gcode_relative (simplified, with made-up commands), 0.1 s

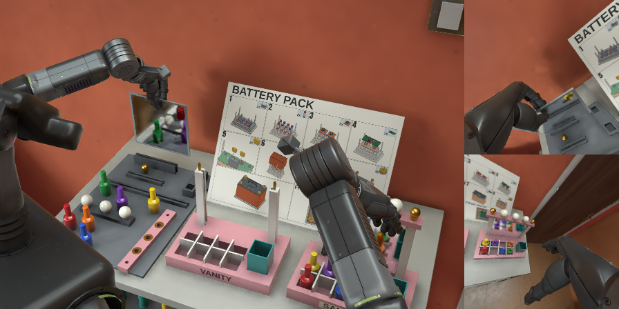R 459 -291 343, -1 0 -100, 96 -26 0, 96, tips 15 -12 123, 21 106 124, 4 106 125, -13 107 122, -28 104 102. L 622 403 244, 8 3 -100, -94 -33 -9, 0, tips 15 -38 124, 24 -52 126, 6 -53 125, -10 -41 57, -21 -40 52. Camera -201 -626 1039, 59 55 -59, 68 -73 -1

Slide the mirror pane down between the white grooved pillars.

T2 G91 G1 X-3.9 Y-23.3 Z9.9 A-0.3 B0.0 C0.5 S0.0
